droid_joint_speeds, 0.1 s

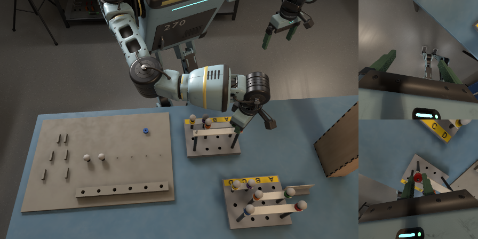R joints 110 8 -79 66 80 -97 33, 585 -30 178, 0 0 -100, 40 -91 0, 21. L joints 115 74 -76 140 -81 98 -114, 332 300 229, 0 0 -100, 0 -100 0, 110. Torso joints 411. Base. Camera 881 -406 923, -47 23 -85, 44 90 0

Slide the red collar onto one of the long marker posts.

[-0.01, -0.01, -0.01, -0.02, -0.01, 0.01, -0.01, 1.00, 0.00, -0.01, 0.00, -0.01, 0.00, 0.00, 0.00, 0.00, 0.000, 0.000, 0.000, 0.00]
